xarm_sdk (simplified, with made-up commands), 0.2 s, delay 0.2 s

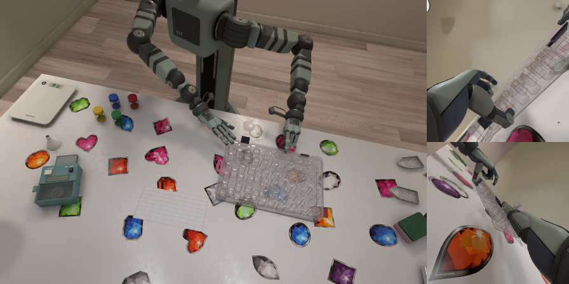R 402 377 6, 8 47 -88, 26 84 47, 25, tips 47 87 62, 22 121 81, 4 129 85, -15 122 82. L 341 603 53, 68 24 -69, -65 -24 -73, 42, tips 13 -2 98, 13 -77 100, 5 -37 62, -9 -34 55. Camera 948 672 827, -50 -30 -81, -57 82 5
right.set_servo_cartesian([402.0, 376.7, 5.9, 151.6, -3.2, 164.5])
right.set_gripper_position(265)
right.move_thumb(46.8, 87.2, 62.2)
right.move_index(22.5, 120.8, 81.4)
right.move_middle(3.7, 128.9, 85.4)
right.move_ring(-14.8, 122.0, 81.6)
left.set_servo_cartesian([341.0, 603.4, 53.2, -133.5, -0.5, -70.1])
left.set_gripper_position(442)
left.move_thumb(12.7, -2.5, 98.2)
left.move_index(12.5, -76.9, 99.6)
left.move_middle(5.1, -37.0, 61.8)
left.move_ring(-8.7, -33.6, 55.2)

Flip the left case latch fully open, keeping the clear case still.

right.set_servo_cartesian([401.1, 376.7, 2.0, 152.7, -3.4, 164.7])
right.set_gripper_position(248)
right.move_thumb(46.6, 87.2, 62.7)
right.move_index(22.5, 120.8, 81.7)
right.move_middle(2.8, 126.7, 88.3)
right.move_ring(-13.8, 115.1, 88.8)
left.set_servo_cartesian([319.5, 667.7, 46.6, -129.7, -0.5, -69.2])
left.set_gripper_position(448)
left.move_thumb(12.7, -2.2, 98.2)
left.move_index(12.6, -76.8, 100.0)
left.move_middle(5.1, -37.1, 61.3)
left.move_ring(-8.7, -34.4, 54.7)
